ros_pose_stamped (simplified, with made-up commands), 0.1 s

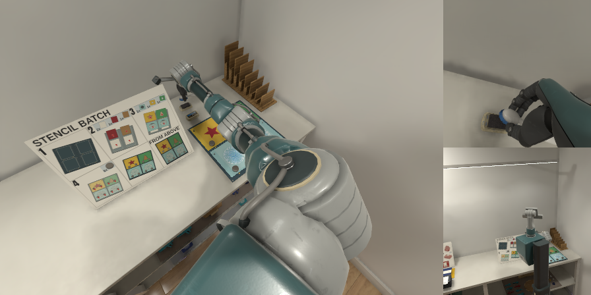R 688 -457 72, 0 -1 -100, 81 -58 1, 15, tips 16 28 124, 24 60 126, 6 58 125, -10 43 56, -22 42 51. Base. Head -49 57. Camera 100 -58 672, 36 -41 -84, -76 -66 0
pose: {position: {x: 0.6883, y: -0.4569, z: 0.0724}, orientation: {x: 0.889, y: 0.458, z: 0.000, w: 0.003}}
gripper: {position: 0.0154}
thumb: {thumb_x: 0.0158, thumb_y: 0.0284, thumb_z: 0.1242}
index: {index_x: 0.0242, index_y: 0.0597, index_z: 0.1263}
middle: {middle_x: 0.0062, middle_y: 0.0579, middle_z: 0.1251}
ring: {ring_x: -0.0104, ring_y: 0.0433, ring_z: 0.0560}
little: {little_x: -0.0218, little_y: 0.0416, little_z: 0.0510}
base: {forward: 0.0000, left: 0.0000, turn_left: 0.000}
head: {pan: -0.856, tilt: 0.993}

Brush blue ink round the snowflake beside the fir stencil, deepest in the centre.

pose: {position: {x: 0.6879, y: -0.4558, z: 0.0490}, orientation: {x: 0.889, y: 0.458, z: -0.001, w: 0.003}}
gripper: {position: 0.0000}
thumb: {thumb_x: 0.0197, thumb_y: 0.0447, thumb_z: 0.1195}
index: {index_x: 0.0209, index_y: 0.0434, index_z: 0.1202}
middle: {middle_x: 0.0064, middle_y: 0.0558, middle_z: 0.1241}
ring: {ring_x: -0.0105, ring_y: 0.0435, ring_z: 0.0558}
little: {little_x: -0.0213, little_y: 0.0411, little_z: 0.0519}
base: {forward: 0.0000, left: 0.0002, turn_left: 0.000}
